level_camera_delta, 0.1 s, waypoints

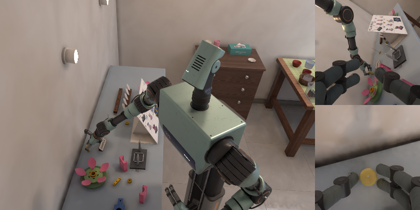R -391 1339 1166, -51 85 13, 25 0 97, 24, tips 0 -21 145, 12 20 147, -12 20 146. L 119 1095 699, -38 8 92, 46 88 11, 20, tips 0 19 145, 12 -18 147, -12 -18 146. Base. Camera 2192, 3 64 77, 100 -5 0

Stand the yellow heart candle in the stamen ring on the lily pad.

R500500500500500500494t500504499i500497500m500497500 L500500499500500500501t500499500i500500500m500500500 B500500500
